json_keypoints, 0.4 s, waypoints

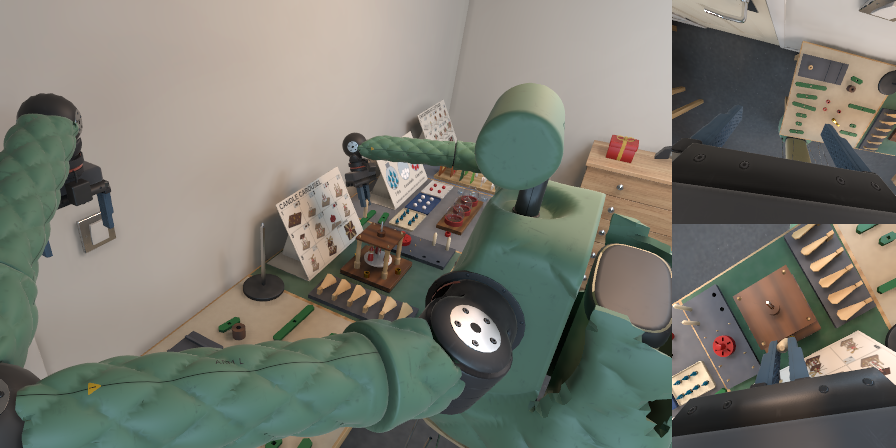R 646 -615 259, -36 11 -93, 27 96 1, 12. L 742 363 575, 0 0 -100, 0 -100 0, 110. Base. Camera -8 764 1051, 42 -75 -50, -85 -52 6
{"right": {"points": [688.5, -628.4, 370.0, 641.2, -630.8, 258.6, 650.1, -599.5, 258.9]}, "left": {"points": [741.8, 362.4, 694.6, 741.6, 297.7, 574.4, 741.6, 427.7, 574.8]}, "base": [0.0, 0.0, 0.000]}

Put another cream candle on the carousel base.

{"right": {"points": [699.2, -621.3, 239.9, 653.2, -619.5, 128.6, 658.4, -599.8, 128.6]}, "left": {"points": [742.0, 362.2, 694.4, 741.8, 297.4, 574.3, 741.8, 427.4, 574.6]}, "base": [0.1, 0.0, 0.000]}
